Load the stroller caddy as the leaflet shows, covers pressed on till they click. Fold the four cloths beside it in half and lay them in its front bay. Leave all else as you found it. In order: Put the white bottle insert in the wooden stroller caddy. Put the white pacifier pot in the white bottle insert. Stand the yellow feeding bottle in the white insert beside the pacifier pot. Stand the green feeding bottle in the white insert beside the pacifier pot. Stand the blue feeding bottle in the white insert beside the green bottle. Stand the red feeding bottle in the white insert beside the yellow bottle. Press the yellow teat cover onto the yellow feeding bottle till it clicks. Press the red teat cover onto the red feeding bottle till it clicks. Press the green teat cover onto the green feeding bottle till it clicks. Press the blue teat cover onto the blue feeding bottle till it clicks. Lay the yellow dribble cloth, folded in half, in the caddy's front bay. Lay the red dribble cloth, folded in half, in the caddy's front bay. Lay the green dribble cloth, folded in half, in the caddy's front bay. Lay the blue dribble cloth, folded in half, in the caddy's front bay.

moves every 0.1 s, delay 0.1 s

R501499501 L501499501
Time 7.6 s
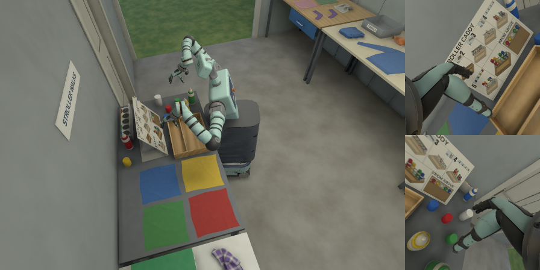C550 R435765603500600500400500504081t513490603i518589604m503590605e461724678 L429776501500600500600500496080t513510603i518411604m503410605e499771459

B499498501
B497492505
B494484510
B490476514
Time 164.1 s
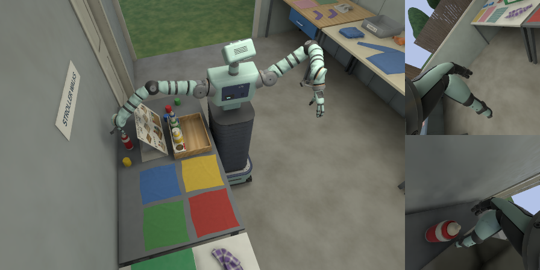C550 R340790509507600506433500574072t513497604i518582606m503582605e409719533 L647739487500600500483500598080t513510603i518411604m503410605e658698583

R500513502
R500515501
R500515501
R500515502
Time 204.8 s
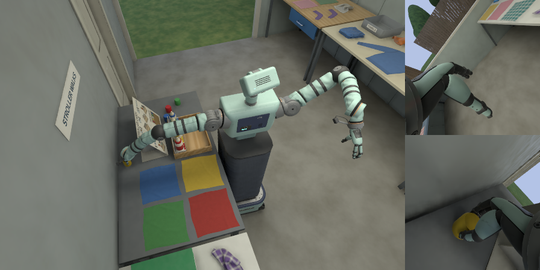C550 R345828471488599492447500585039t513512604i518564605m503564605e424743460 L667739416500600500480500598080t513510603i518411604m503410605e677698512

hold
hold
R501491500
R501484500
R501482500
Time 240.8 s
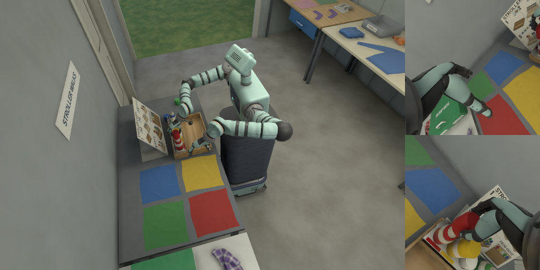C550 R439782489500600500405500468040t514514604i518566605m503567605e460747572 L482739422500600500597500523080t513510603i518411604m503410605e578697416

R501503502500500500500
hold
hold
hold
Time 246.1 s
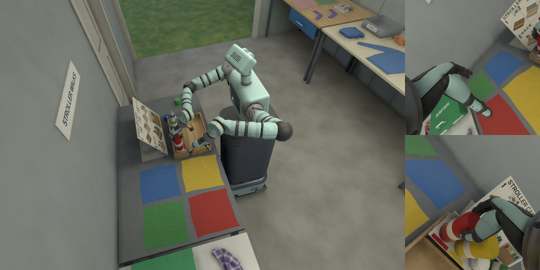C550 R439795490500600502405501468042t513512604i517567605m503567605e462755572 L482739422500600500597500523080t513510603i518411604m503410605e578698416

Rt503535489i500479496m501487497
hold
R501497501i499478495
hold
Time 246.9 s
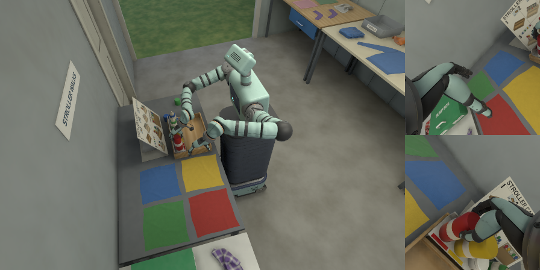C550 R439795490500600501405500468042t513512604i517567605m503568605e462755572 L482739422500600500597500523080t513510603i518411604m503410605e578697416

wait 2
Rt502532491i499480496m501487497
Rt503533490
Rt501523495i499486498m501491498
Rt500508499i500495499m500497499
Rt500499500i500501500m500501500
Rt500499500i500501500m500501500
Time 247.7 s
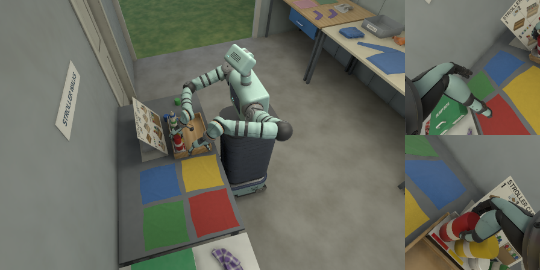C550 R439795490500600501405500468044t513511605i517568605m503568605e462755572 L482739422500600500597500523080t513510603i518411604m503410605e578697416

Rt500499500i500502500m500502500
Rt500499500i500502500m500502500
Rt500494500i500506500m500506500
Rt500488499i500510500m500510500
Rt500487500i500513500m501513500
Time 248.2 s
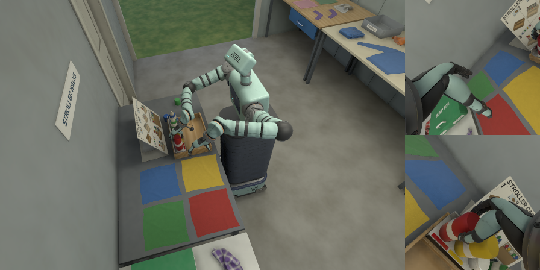C550 R439795490500600501405500468054t513507605i517573606m503573605e462755572 L482739422500600500597500523080t513510603i518411604m503410605e578697416

Rt500492500i500508500m501508500
Ri500502500m501503500
hold
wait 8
R501487501t500498500i500503500m500502500
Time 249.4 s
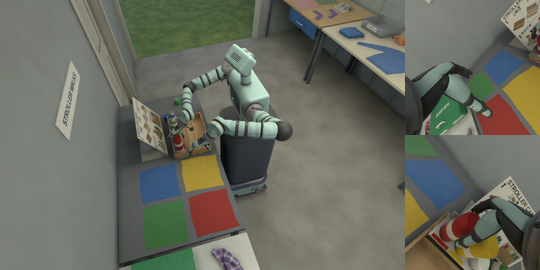C550 R439795490500600501405500468073t513496604i518581606m504582606e462755572 L482739422500600500597500523080t513510603i518411604m503410605e578697416

R501475501
R501471501
R500471503
R498473511
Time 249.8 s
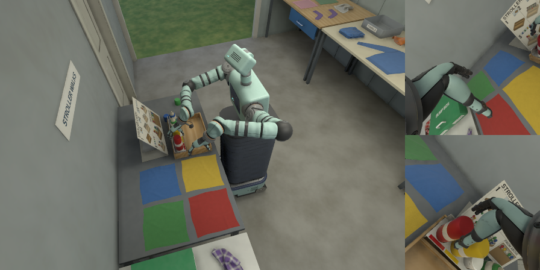C550 R439787490500600501405500468077t513494604i518585606m504584606e461750572 L482739422500600500597500523080t513510603i518411604m503410605e578697416

R496477520
R495486529500501500500
R495495535
R496500536500501499500
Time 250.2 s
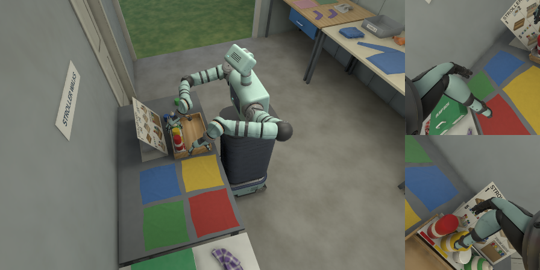C550 R438778499500600501405500468077t513494604i518584606m504584606e458746583 L482739422500600500597500523080t513510603i518411604m503410605e578697416

R496500536
R496500536500501500500
R497500536500502500500
R496501537
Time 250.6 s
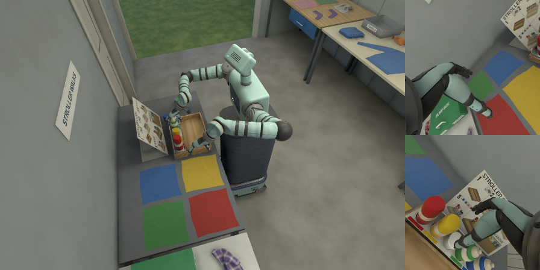C550 R436778515500600500405500469077t513494604i518584606m504584606e458747598 L482739422500600500597500523080t513510603i518411604m503410605e578698416

R496500537
R496500536500501500500
R496500536500502500500
R496500536
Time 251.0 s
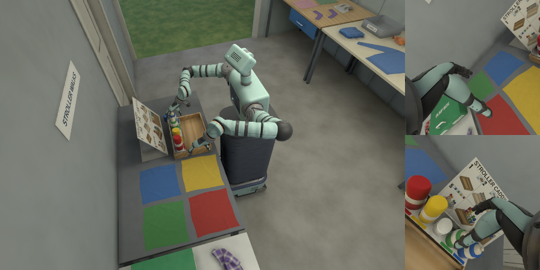C550 R434779531499600500404499471077t513494604i518584606m504584606e461747614 L482739422500600500597500523080t513510603i518411604m503410605e578698416

R496500536501501499500
R496500536
R496500536500501500500e515502531
R496500536500502500500
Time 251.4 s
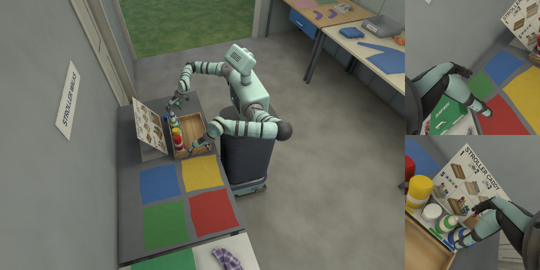C550 R432779547500600500404500473077t513494604i518584606m504584606e467747629 L482739422500600500597500523080t513510603i518411604m503410605e578698416

R496500535
R496499535500501500500
R497500535500501500500
R497500536
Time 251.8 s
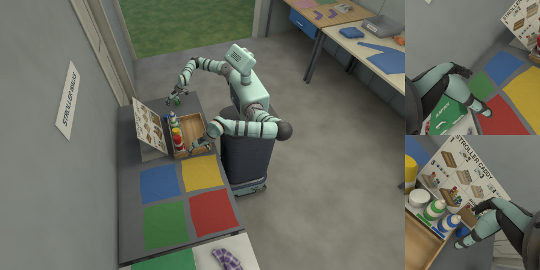C550 R431780563500600500403500474077t513494604i518584606m504584606e476745642 L482739422500600500597500523080t513510603i518411604m503410605e578698416

R496500536500502500500
R496504534500503500500
R497508533500503500500
R497510533500504500500
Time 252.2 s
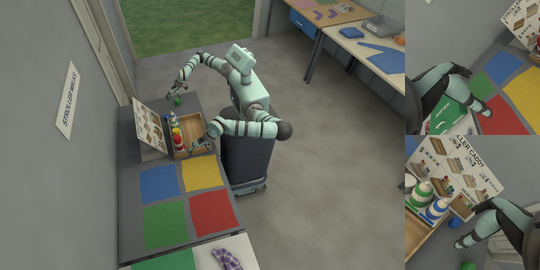C550 R429782578500600499403500477077t513494604i518584606m504584606e487741652 L482739422500600500597500523080t513510603i518411604m503410605e578698416

R497510533500504500500
R497509533501504500500
R496509533501504500500
R496510534500504500500
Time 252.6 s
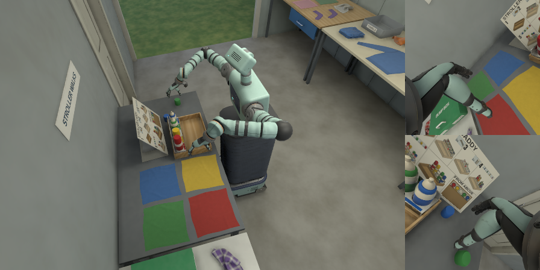C550 R428786593500600500401500483077t513494604i518584606m504584606e496737658 L482739422500600500597500523080t513510603i518411604m503410605e578698416

R497510533500504500500
R497509533500504500500
R497509533500504500500
R497509533500504500500
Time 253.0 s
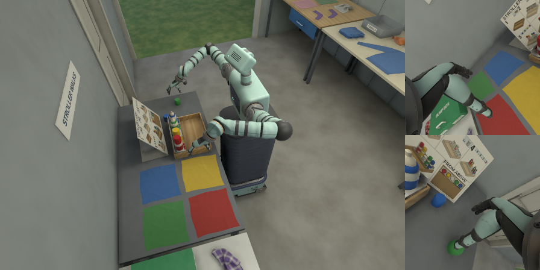C550 R426792608500600499401500489077t513494604i518584606m504584606e503731661 L482739422500600500597500523080t513510603i518411604m503410605e578698416

R497511531500503500500
R498519523501502500500
R498528515
R498532511
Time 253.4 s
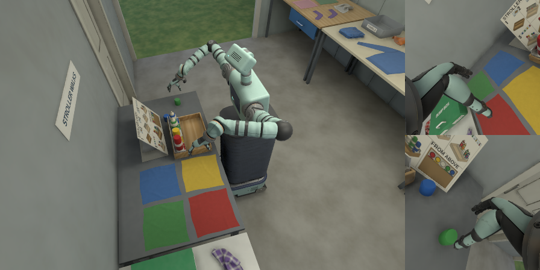C550 R425799619500600500400500493077t513494604i518584606m504584606e505732662 L482739422500600500597500523080t513510603i518411604m503410605e578698416

R498530510
R500517506
R501504502
hold
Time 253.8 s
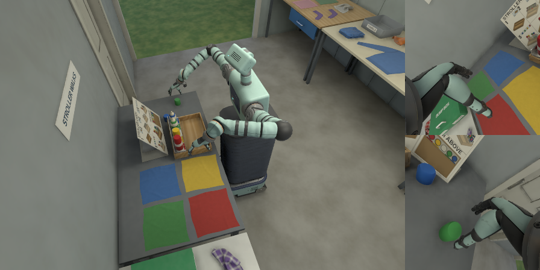C550 R424810623500600500400500493077t513494604i518584606m504584606e505737662 L482739422500600500597500523080t513510603i518411604m503410605e578698416

hold
hold
hold
R501498499
R501498498
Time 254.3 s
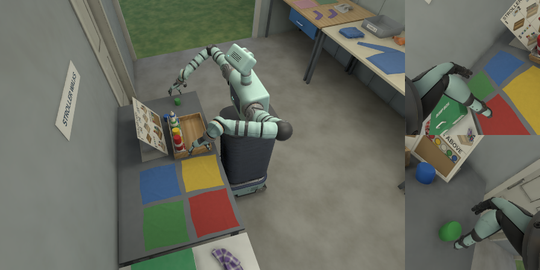C550 R424810623500600500400500493077t513494604i518584606m504584606e504737662 L482739422500600500597500523080t513510603i518411604m503410605e578698416

hold
hold
hold
R501508500
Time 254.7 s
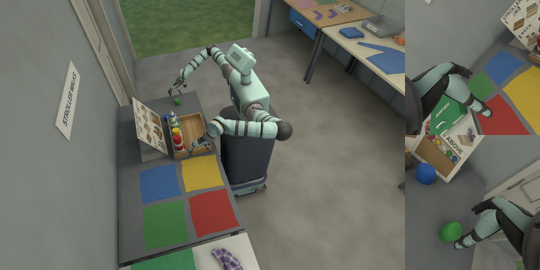C550 R424810622500600500400500493077t513494604i518584606m504584606e504737662 L482739422500600500597500523080t513510603i518411604m503410605e578698416

R501517500
R501519500
R501519500
R502519500
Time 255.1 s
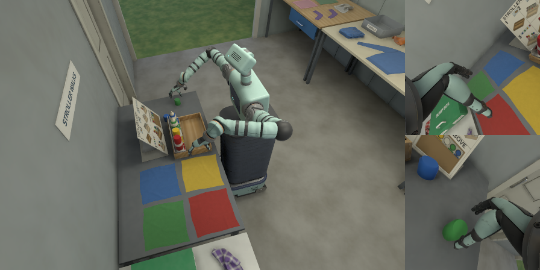C550 R424819622500600500400500493077t513494604i518584606m504584606e503744662 L482739422500600500597500523080t513510603i518411604m503410605e578698416

R502519500
R501520500
R501518500
R501510500500500501500
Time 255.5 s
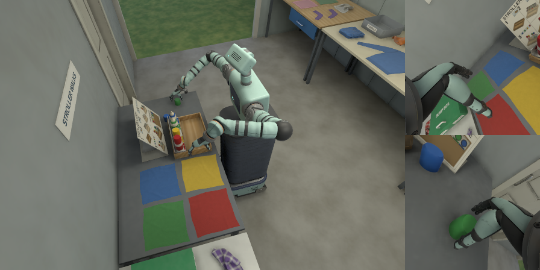C550 R424828622500600500400500493077t513494604i518584606m504584606e503751661 L482739422500600500597500523080t513510603i518411604m503410605e578698416

hold
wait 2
Rt500505500i500496500m500496500
hold
Rm500496500
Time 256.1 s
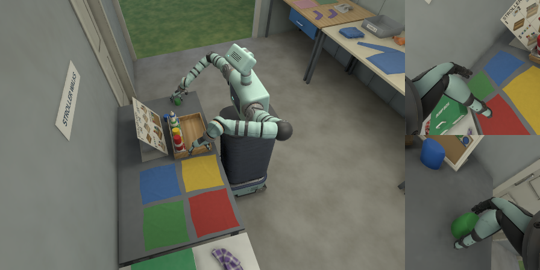C550 R424829622500600500400500493073t513497605i517582606m504582606e503752661 L482739422500600500597500523080t513510603i518411604m503410605e578698416

Rt500504500i500497500m500496500
Rt500504500i500497500m500496500
Rt500505500m500496500
Rt500504500i500497500m500495500
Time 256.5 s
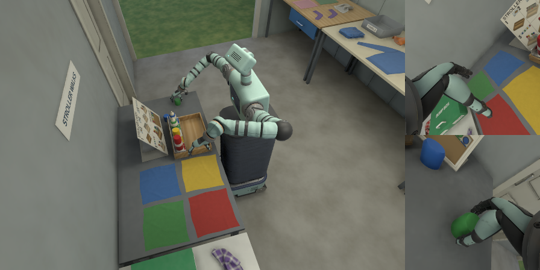C550 R424829622500600500400500493063t513502605i517578606m504578606e503752661 L482739422500600500597500523080t513510603i518411604m503410605e578698416

Rt500504500i500497500m500495500
Rt500504500m500495500
Rt500504500i500497500m500495500
Rt500504500i500497500m500495500
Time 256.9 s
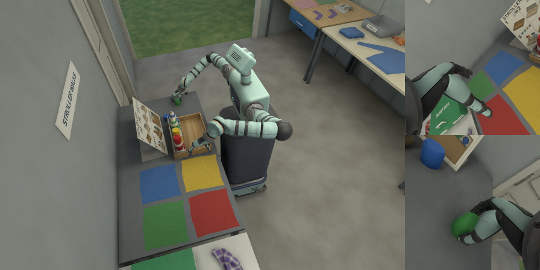C550 R424829622500600500400500493053t513507605i517575606m504571606e503752661 L482739422500600500597500523080t513510603i518411604m503410605e578698416

Rt500504500m500495500
Rt500504500i500497500m500495500
Rt500499500i500497500m499500500
hold
Ri500497500
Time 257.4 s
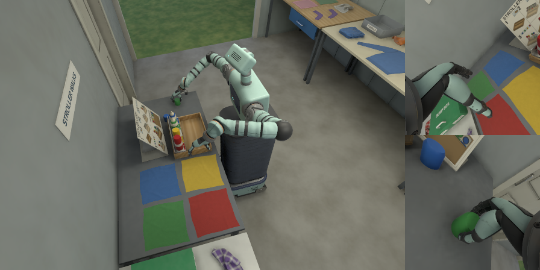C550 R424829622500600500400500493049t513508605i517570606m503569606e503752661 L482739422500600500597500523080t513510603i518411604m503410605e578698416

Ri500497500
Ri500496500
Ri500495500
Ri500500499m501499500
Rt500514499i500493499m501495499
Rt501527495i500486497m501491497
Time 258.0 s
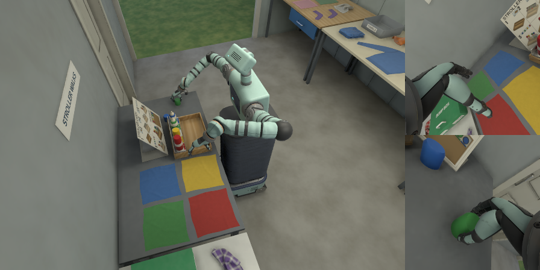C550 R424829622500600500400500493046t513508605i517567605m504568606e503752661 L482739422500600500597500523080t513510603i518411604m503410605e578698416

Rt503535491i500479495m500488497
Ri500479495
Rt503534490i499476494m500486497
hold
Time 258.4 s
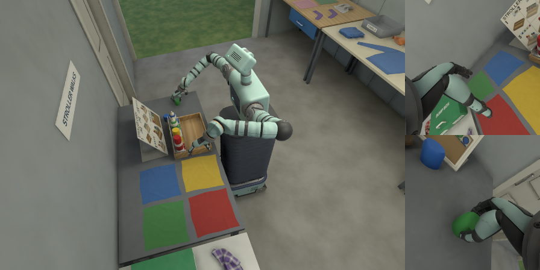C550 R424829622500600500400500493041t513512604i518565605m503566605e503752661 L482739422500600500597500523080t513510603i518411604m503410605e578698416

hold
hold
hold
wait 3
R501487500
